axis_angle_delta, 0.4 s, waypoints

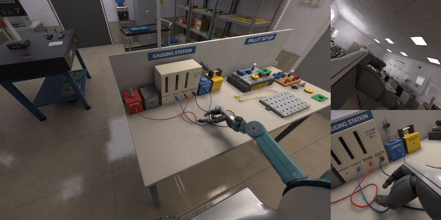R 463 -402 42, 51 71 -48, 81 -59 -1, 12, tips 15 28 124, 15 66 125, 7 44 74. L 142 417 633, 99 12 -4, 10 -92 -37, 96, tips 15 12 123, 21 -106 124, 4 -106 125. Base. Head -22 45. Camera 134 -31 543, 66 -27 -71, -38 -93 0

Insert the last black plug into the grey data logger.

right position: 0.4 0.7 -2.3; rotation: 0.60 -0.19 -0.78 0.9; gripper: 1.1; thumb: 0.0 -0.1 0.0; index: 0.0 0.1 0.0; middle: 0.0 -0.1 0.0
left position: 0.0 0.0 0.0
base: 0.0 0.0 0.0
